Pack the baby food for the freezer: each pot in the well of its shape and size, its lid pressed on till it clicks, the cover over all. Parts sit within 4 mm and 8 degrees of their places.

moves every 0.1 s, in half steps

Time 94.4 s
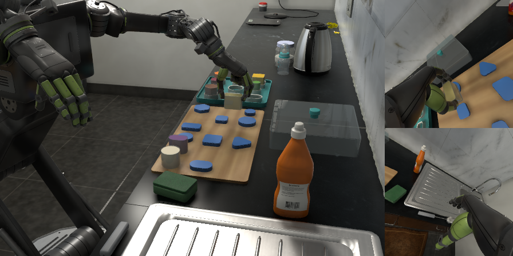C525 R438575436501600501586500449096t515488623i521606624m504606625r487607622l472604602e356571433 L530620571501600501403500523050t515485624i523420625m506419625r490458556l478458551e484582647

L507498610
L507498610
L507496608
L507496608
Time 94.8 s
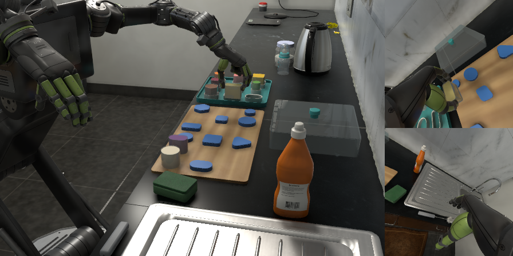C525 R438575436501600500586500449096t515488623i521606624m504606625r487607622l472604602e356570433 L532620594500600501403500524050t515485624i523420625m506419625r490458556l478458551e471573665

L507496608
L509498608
L509500610
L507502606
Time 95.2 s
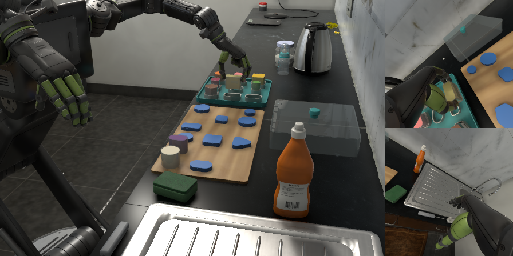C525 R438575436501600500586500449096t515488623i521606624m504606625r487607622l472604602e356570433 L534620617500600501403500524050t515485624i523420625m506419625r490458556l478458551e457563675

L503518580
L503538552502500500500
L501542524
L499532506
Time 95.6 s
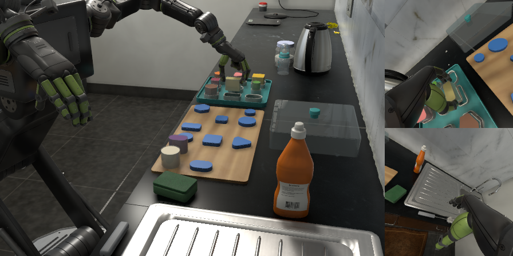C525 R438575436501600500586500449096t515488623i521606624m504606625r487607622l472604602e356570433 L535628627500600501403500524050t515485624i523420625m506419625r490458556l478458551e452559677

L498516498500500500500
L498504498
hold
hold
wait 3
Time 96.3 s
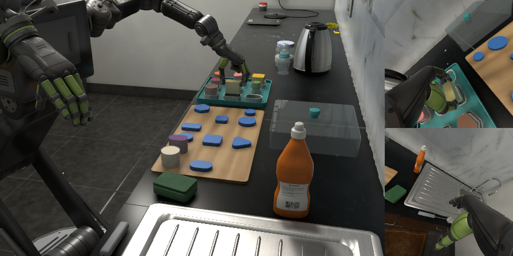C525 R438575436501600500586500449096t515488623i521606624m504606625r487607622l472604602e356570433 L535629627500600501403500524050t515485624i523420625m506419625r490458556l478458551e453560677

L497498496
hold
hold
L498496500
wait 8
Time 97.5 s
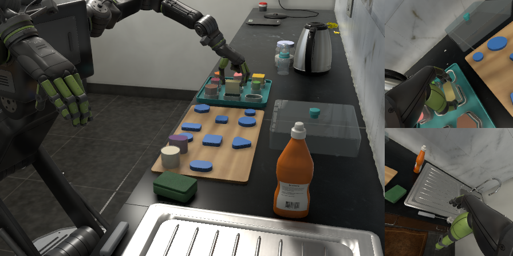C525 R438575436501600500586500449096t515488623i521606624m504606625r487607622l472604602e356570433 L535629627500600501403500524050t515485624i523420625m506419625r490458556l478458551e453560677

L498500500
L498504502500504498500
L496508503
L496508501
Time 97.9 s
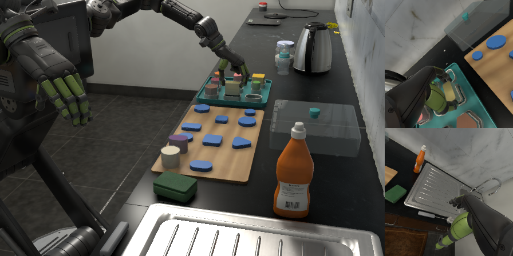C525 R438575436501600500586500449096t515488623i521606624m504606625r487607622l472604602e356570433 L534631627501600501403501526050t515485624i523420625m506419625r490458556l478458551e453560677

L498508498
L500508498
L498510500
L498510500
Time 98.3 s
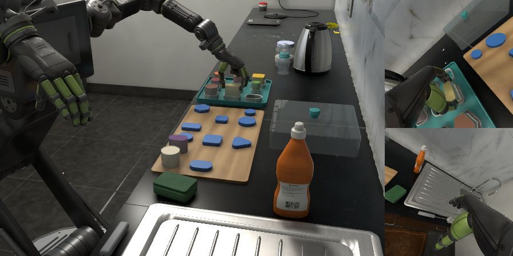C525 R438575436501600500586500449096t515488623i521606624m504606625r487607622l472604602e356570433 L534633627501600501403501526050t515485624i523420625m506419625r490458556l478458551e453560677

L498508500
L498508500t500479496i500511499m500512497r500499499
L498506500t500489499i500506500m500506499r500499500
L498502498t501500500i499500500m500501500r500501500
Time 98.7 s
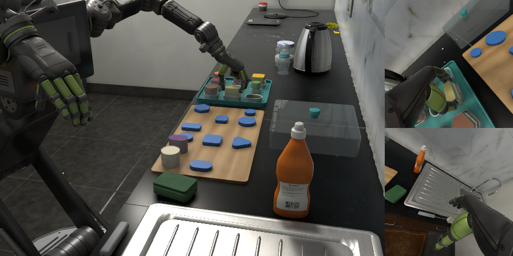C525 R438575436501600500586500449096t515488623i521606624m504606625r487607622l472604602e356570433 L534635627501600501403501526051t515485624i524420626m506419625r490457556l478458551e454561677

Lt500502500i499498500m500498500r500501500
Lt500503500i500496500m500496500
hold
Li500499500m500499500
Lt500502500m500501500r500501502l501502502
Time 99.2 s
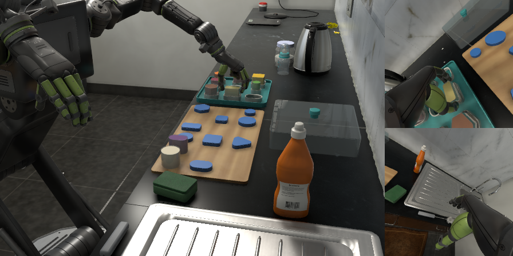C525 R438575436501600500586500449096t515488623i521606624m504606625r487607622l472604602e356570433 L534635627501600501403501526058t515489624i524416626m506415625r490458556l478458551e454561677

Lm500501500r500501506l501503503
Lr500501505l500501505
Ll500501503
Lr500500502l500500502
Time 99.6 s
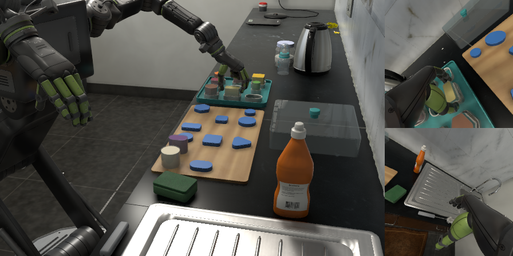C525 R438575436501600500586500449096t515488623i521606624m504606625r487607622l472604602e356570433 L534635627501600501403501526059t515490624i523416625m506416625r490460562l478461556e454561677

L498482500r500500502l500500502
L500452500r500500502e489498506
L491440481r500500502l501500502
L474452447r500500502
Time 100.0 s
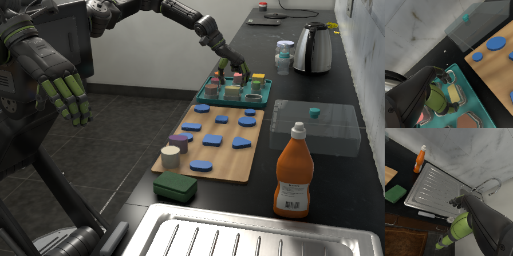C525 R438575436501600500586500449096t515488623i521606624m504606625r487607622l472604602e356571432 L534628626501600501403501526059t515490624i523416625m506416625r490460564l478461558e452560678

L461472421t500501500i500499500m500499500r500500502l500500502
L456486405l500500501
L454496403
L454500401
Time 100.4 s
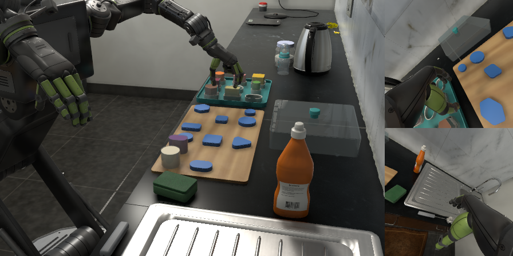C525 R438575436501600500586500449096t515488623i521606624m504606625r487607622l472604602e356571432 L525624607501600501403501526060t515491624i523416625m506415625r490460566l479461559e458564675

L454500403
L454498401
L454498401500500502500
L454498401e567548432
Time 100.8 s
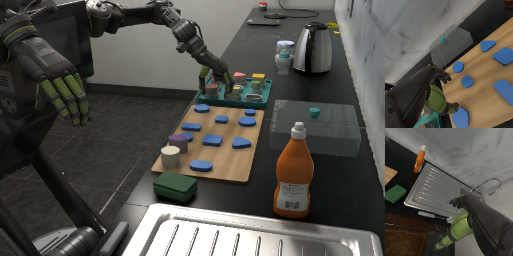C525 R438575436501600500586500449096t515488623i521606624m504606625r487607622l472604602e356571432 L516624586501600501403501526060t515491624i523415625m506415625r490460566l479461559e470574665

L454500403500498500500e566546422
L452498402e564546410
L452500402e559548403
L454498403e552542396
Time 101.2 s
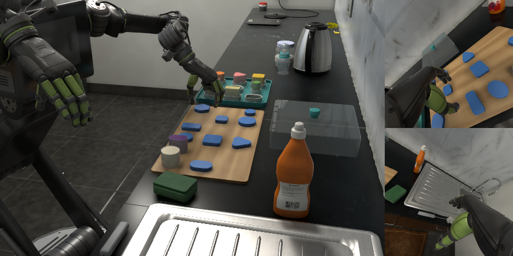C525 R438575436501600500586500449096t515488623i521606624m504606625r487607622l472604602e356570433 L506625564501600501403501525060t515491624i523415625m506415625r490460566l479461559e483584647

L454498403500500502500e545538387
L452498404e536530382
L452500404e526528379
L454502405e516522381
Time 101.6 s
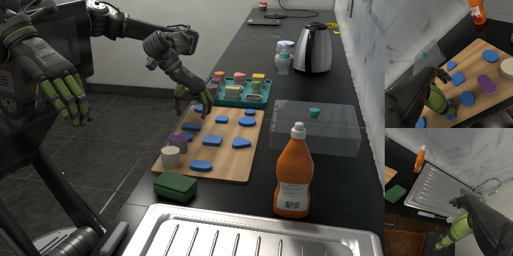C525 R438575436501600500586500449096t515488623i521606624m504606625r487607622l472604602e356570433 L497625546500600501403500525060t515491624i523415625m506415625r490460566l479461559e491591622

L458502413e509512394
L463502426e506494410
L472506445498498500500e503488435
L483510466e501494462
